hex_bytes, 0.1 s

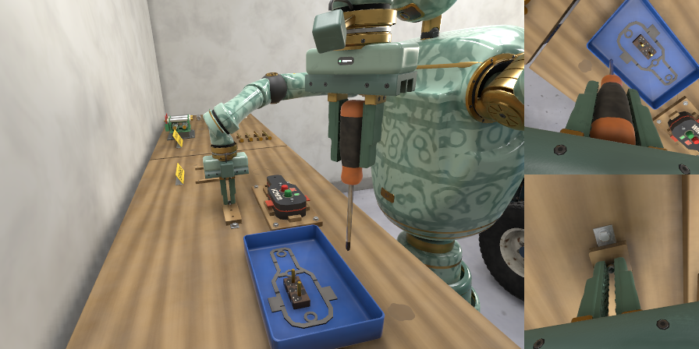R -105 347 738, 1 100 -1, 98 0 21, 8. L 105 112 353, 1 100 0, -69 0 73, 29. Base. Camera 375, -2 35 93, 100 5 0

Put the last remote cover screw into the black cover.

80A81D7597FF8007F4F39800800800800800800FFF800800800
